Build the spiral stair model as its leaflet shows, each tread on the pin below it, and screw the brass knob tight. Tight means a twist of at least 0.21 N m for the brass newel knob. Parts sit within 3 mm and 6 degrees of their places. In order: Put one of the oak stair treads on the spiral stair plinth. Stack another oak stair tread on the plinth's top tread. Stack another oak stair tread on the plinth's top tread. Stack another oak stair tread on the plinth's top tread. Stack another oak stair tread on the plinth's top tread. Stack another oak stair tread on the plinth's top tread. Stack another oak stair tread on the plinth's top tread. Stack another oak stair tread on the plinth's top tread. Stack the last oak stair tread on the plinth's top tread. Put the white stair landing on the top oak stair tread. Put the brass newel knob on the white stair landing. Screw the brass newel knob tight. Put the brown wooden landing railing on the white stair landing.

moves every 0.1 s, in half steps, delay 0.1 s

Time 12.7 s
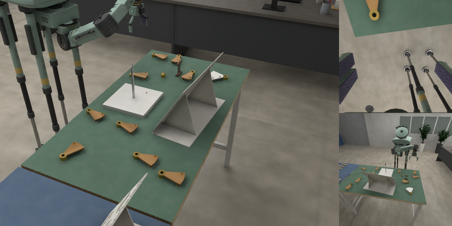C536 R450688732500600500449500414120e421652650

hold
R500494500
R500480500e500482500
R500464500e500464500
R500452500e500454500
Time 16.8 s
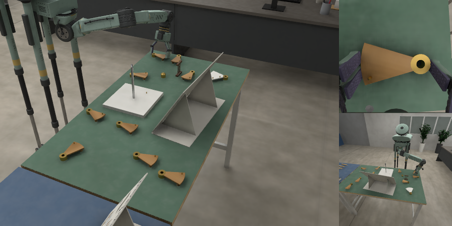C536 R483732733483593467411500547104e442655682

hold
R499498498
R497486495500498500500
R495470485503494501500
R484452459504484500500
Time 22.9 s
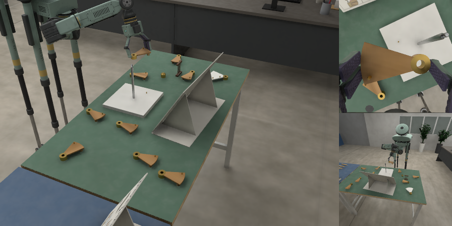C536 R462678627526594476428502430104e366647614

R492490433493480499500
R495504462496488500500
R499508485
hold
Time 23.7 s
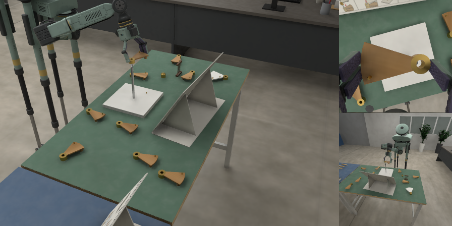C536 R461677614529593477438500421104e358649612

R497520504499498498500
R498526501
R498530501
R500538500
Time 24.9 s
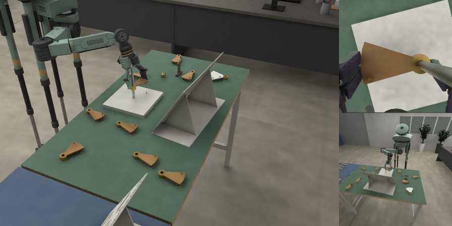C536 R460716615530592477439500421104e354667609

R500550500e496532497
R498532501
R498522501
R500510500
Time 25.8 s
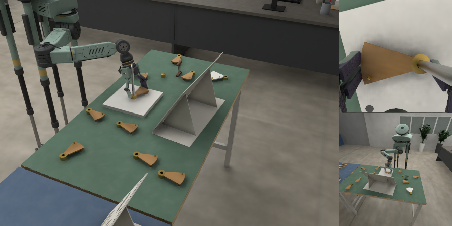C536 R460727615530592477439500421104e354674608

hold
hold
hold
R497496504
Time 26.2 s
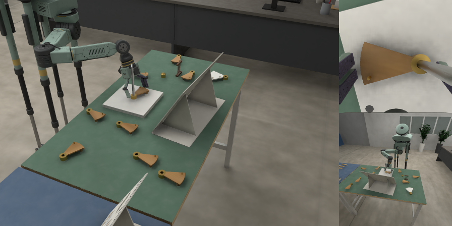C536 R460728615530592477439500421120e354674608

R492488511500502500500
R485480525503510501500
R480474545504522503500
R480480570505536502500
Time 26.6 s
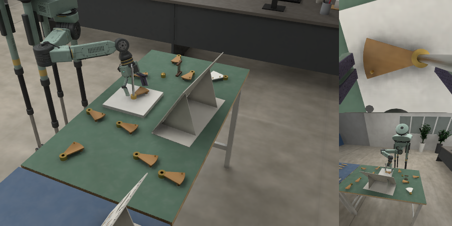C536 R458725617529593476437500423120e353673608

R485492594506552504500
R491502611506564504500
R497506622504574505500
R498506621502572504500e629458533
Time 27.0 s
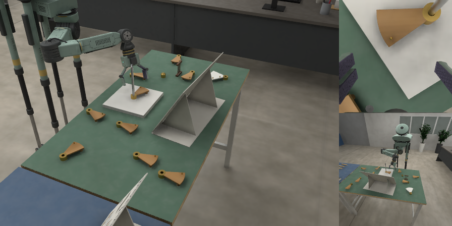C536 R455723636519594472413502450120e365668609

R503502616497568504500e627432547
R503500603495560503500e614432556
R505500584494548501500e593462550
R504502558496534500500e564488536
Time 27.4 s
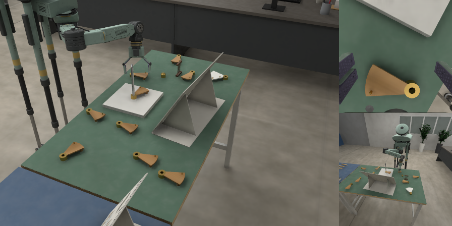C536 R455724660501593465400500498120e392656618

R500508538498520501500
R501508520500510500500
hold
hold
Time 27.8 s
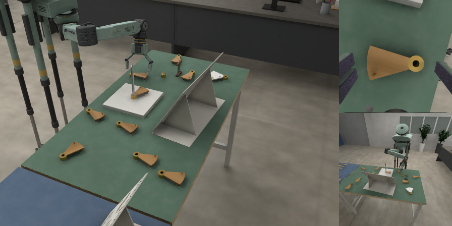C536 R456725670494593462401500515120e402655624

R500500500
hold
R500508500
R500522500
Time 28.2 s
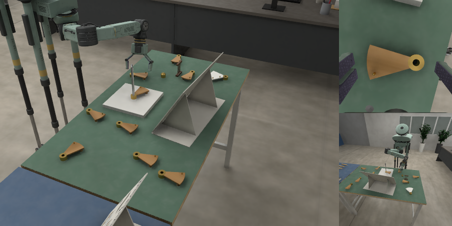C536 R456725670494593463401500516120e402655624

R501532502
R501534502
R500524500500500500473
R500510500
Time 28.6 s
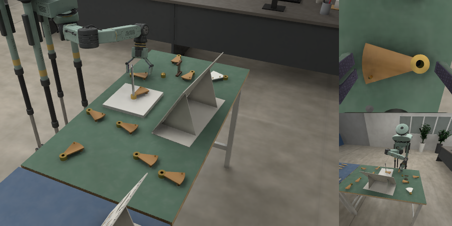C536 R456731670494593463401500516120e403658624

hold
hold
hold
hold
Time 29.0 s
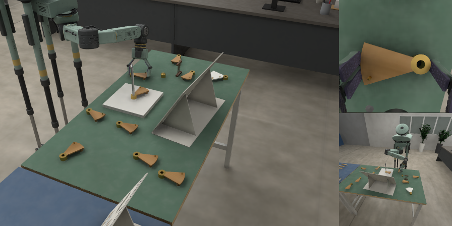C536 R456732670494593463401500516104e403658624

hold
hold
R499492498
R500478496501496502500
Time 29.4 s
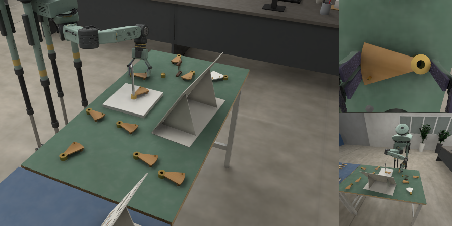C536 R456732670494593463401500516104e403658624

R499454489504486503500
R499432479506474504500
R497410461508456507500
R495394444509440509500
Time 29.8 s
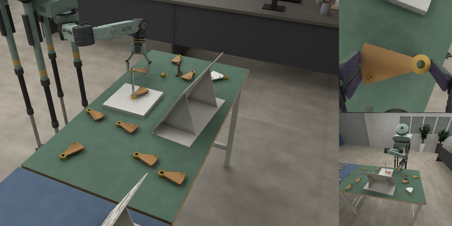C536 R456721666498594465400498501104e398654622

R494386432511426508500e404482466
R496384422510418506500e402496467
R498390412506416504500e406508472
R498396403503412501500e406502481
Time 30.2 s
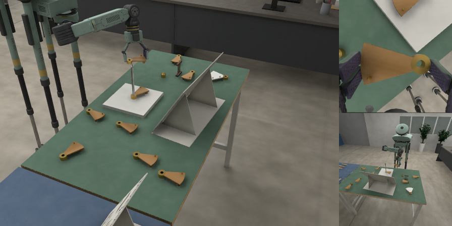C536 R455696652510596474415495448104e379650615

R500410400502416495500e410498488
R503420392499420489500e423516488
R504440394498428486500e442538486
R506466406498442486500
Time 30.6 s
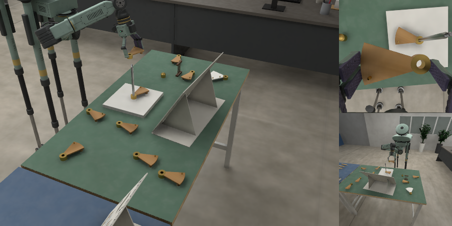C536 R455678630527595487460499408104e360652612

R508490429497460488500
R504510458498478492500
R502514481497488495500
R501508493
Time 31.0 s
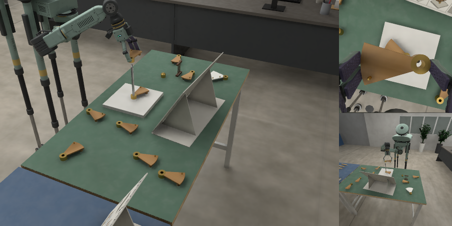C536 R456676617537593495485500401104e354660610

hold
hold
R500510500
R500518500
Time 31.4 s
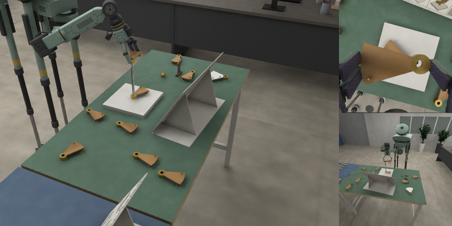C536 R456677616537593494486500401104e353662609

R498526501
R498530501
R500534500
R500540500
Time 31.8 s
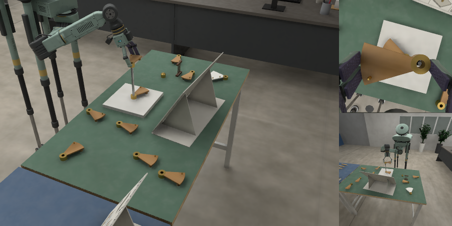C536 R456682616537593494486500401104e352665609

R500560500
R500580500
R500596500
R500598500
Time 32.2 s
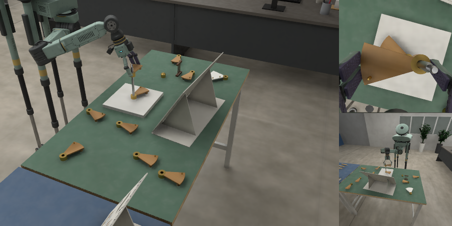C536 R456697616537593494486500401104e350672608

R500594500
R498588501
R498566501
R498546501
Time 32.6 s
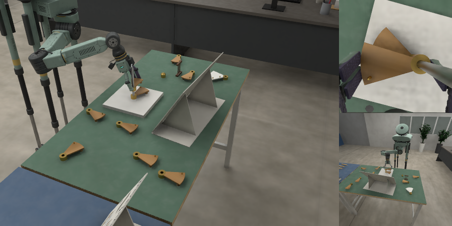C536 R456717616537593495486500401104e347683608

R498528501e499524503
R500518500e496522502
R500510500e498508501
hold
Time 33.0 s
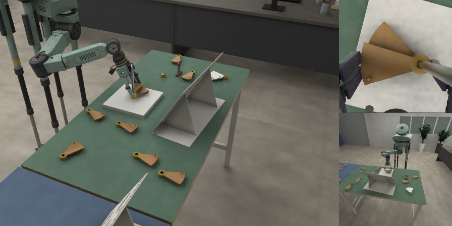C536 R456723616538593495486500401104e346688609

hold
hold
R500502500500500500516
hold
hold
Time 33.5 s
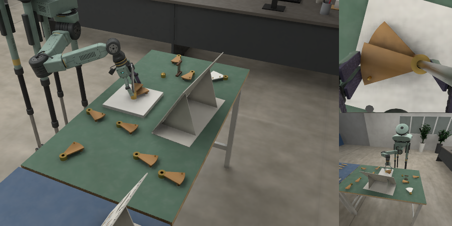C536 R456723616538593494486500401106e345688609

hold
hold
hold
R494496501500502500500
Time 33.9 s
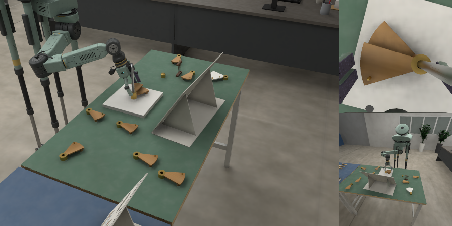C536 R456723616538593495486500401120e345688609

R483488506502502499500
R476476520506510499500
R473464542511526499500
R486458567517544498500
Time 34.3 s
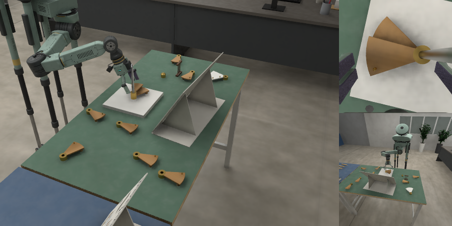C536 R452720619538592495480503402120e343688609

R510462589525560497500
R531468605532574498500
R548474612536580496500
R558480616536584496500
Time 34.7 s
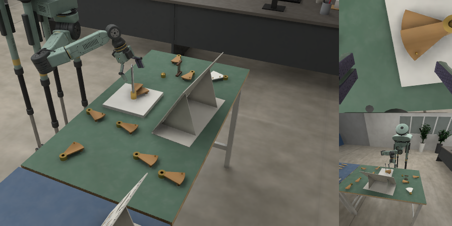C536 R454713636538593495445518418120e350683608

R565488615536584496500e622486508
R566494610536584496500e628494521
R571498610538584495500
R573502609536582496500
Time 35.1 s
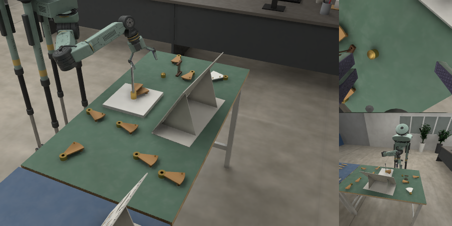C536 R469709663537593495409536481120e376679610

R574508611536584496500
R576512607536584496500
R579516608538586495500
R578522607536584496500
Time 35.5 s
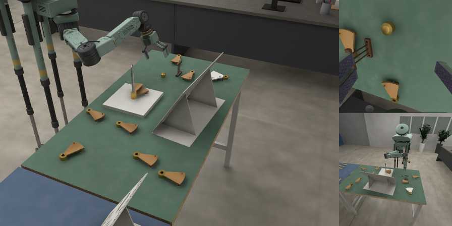C536 R485711686537593497418534546120e402677620

R578526607536584496500e598532584
R578530602536582496500
R576536597533580495500
R570538584530572497500
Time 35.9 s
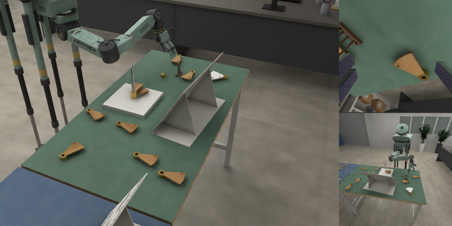C536 R501717708536593498462517591120e423682638

R557536568525558497500
R541530549518544496500
R525524528512526497500
R513516514505514497500
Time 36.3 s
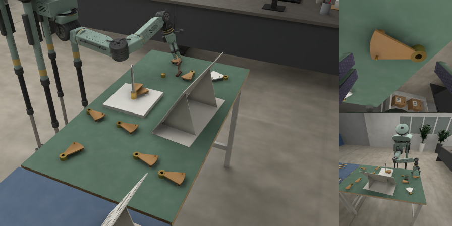C536 R512724722537593498500502600120e434687654

hold
R502500499
R501500497
hold
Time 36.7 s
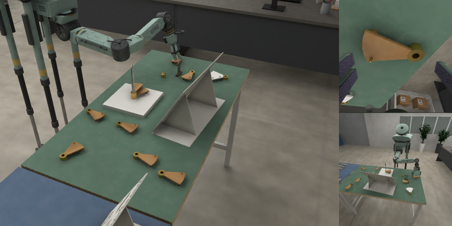C536 R513725723538593498504500600120e435688656

R501508497
R500520496
R500530496
R501532497
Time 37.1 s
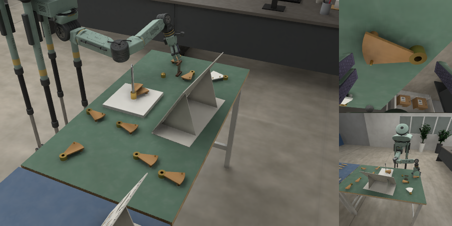C536 R513728723538593498504500600120e434689655

R500524500503500501473
R500512500
R500502500500500500500
hold
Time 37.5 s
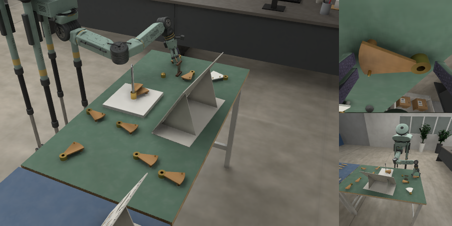C536 R513732722537593499504499600114e434692655

hold
hold
hold
hold
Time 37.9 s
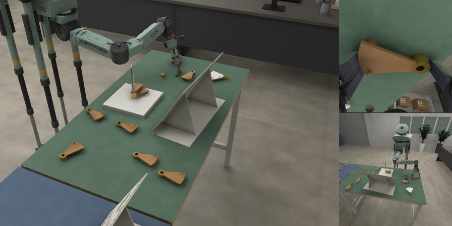C536 R513732723537593499504500600104e434692655

R499494498
R497482493501504502500
R490468478504514503500
R477456458508526507500
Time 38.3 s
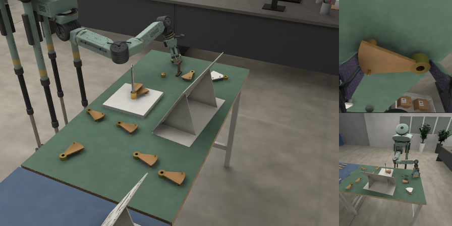C536 R513729721537593498506499600104e434691654

R463450433512540512500e477498462
R454448413514554515500e469482449
R444450398514566515500e460442435
R440446389512572516500
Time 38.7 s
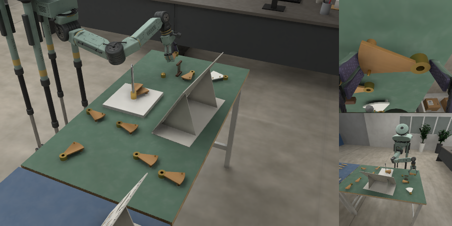C536 R505719706528596496538492592104e429688647

R436448386511574517500e441396433
R436450386509576518500e432380437
R435446385506576517500e426388447
R435448389503574516500e428408461
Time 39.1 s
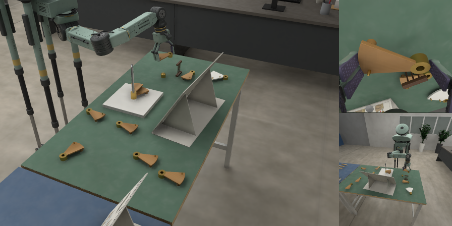C536 R491708683514599492581493558104e417669632

R436446386499576516500e432424469
R436446391496576515500
R436442391493576512500
R436442391490574511500
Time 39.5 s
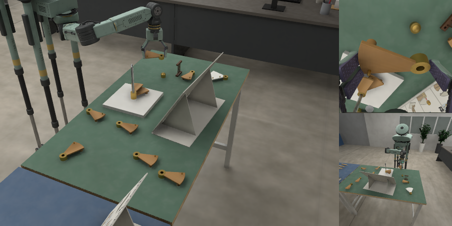C536 R478697659498599487600503507104e402653625

R434440392487574511500
R435440394485572510500
R435440394482572509500
R436442395480572510500
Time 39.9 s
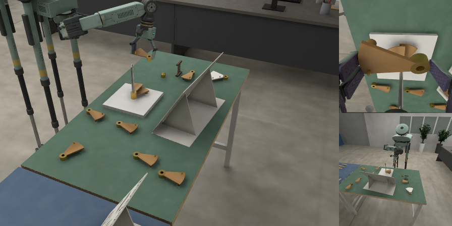C536 R464685637484597483589507455104e390644622

R441452406479564508500
R451466422481554507500e469456513
R463482442484540503500e477464513
R479500466490522503500e487486504
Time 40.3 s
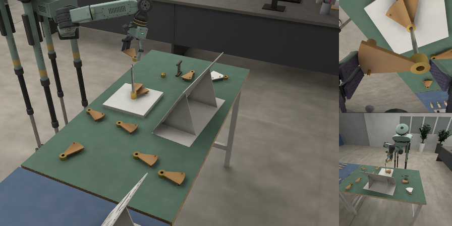C536 R453676618471594481560502420104e382634623

R490510483494510501500
hold
R499500498
R500498500500500500500
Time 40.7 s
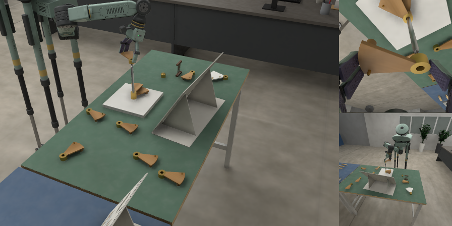C536 R451677615469593479555500416104e380633624

hold
R500504500
R499514498
R498524496
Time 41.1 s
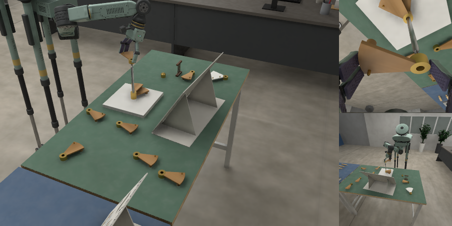C536 R451678615469593479555500416104e380633624

R499530498500502500500
R500538500
R500546500
R500564500
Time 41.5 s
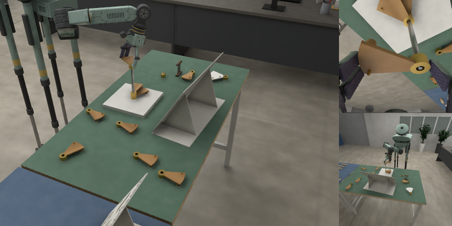C536 R450685615468593480554500416104e380635622

R500586500
R500602500
R500604500
R500588500
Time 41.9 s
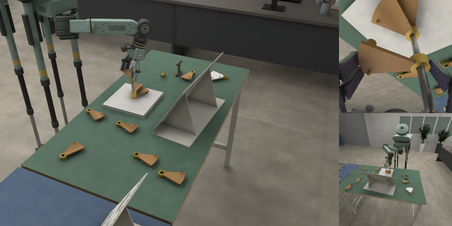C536 R450704615468593479554500416104e380642619

R498566501
R500542500
R500528500
R500516500
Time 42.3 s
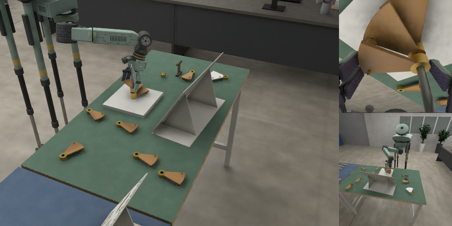C536 R450717615469593480554500416104e380649616

R500506500
hold
hold
R500500500500500500516
hold
